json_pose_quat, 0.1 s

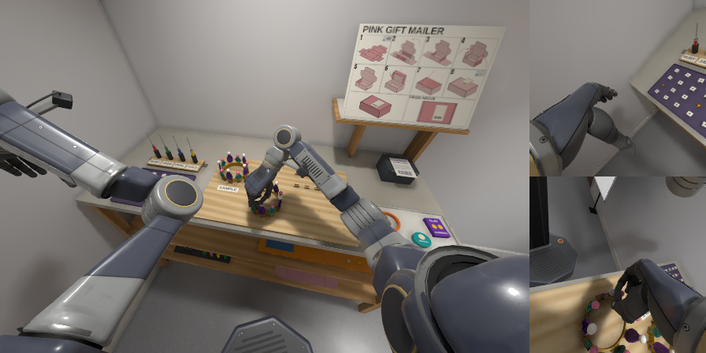R 472 -90 95, 2 -3 -100, -36 93 -4, 0, tips 17 39 106, 19 51 108, 7 43 69, -10 41 62, -22 40 56. L 535 404 279, 0 0 -100, -64 -77 0, 96, tips 15 12 123, 21 -106 124, 4 -106 125, -13 -107 122, -28 -104 102. Base. Camera 114 -19 590, 68 -16 -71, -23 -97 0
{"right": {"position": [0.472, -0.090, 0.095], "rotation": [0.005, -0.183, 0.983, -0.018], "gripper": 0.000, "thumb": [0.017, 0.039, 0.106], "index": [0.019, 0.051, 0.108], "middle": [0.007, 0.043, 0.069], "ring": [-0.010, 0.041, 0.062], "little": [-0.022, 0.040, 0.056]}, "left": {"position": [0.535, 0.404, 0.279], "rotation": [0.001, -0.940, 0.342, 0.003], "gripper": 0.096, "thumb": [0.015, 0.012, 0.123], "index": [0.021, -0.106, 0.124], "middle": [0.004, -0.106, 0.125], "ring": [-0.013, -0.107, 0.122], "little": [-0.028, -0.104, 0.102]}, "base": [0.000, 0.000, 0.000]}

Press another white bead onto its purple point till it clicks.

{"right": {"position": [0.472, -0.090, 0.091], "thumb": [0.017, 0.041, 0.106], "index": [0.019, 0.049, 0.107], "little": [-0.021, 0.040, 0.056]}}
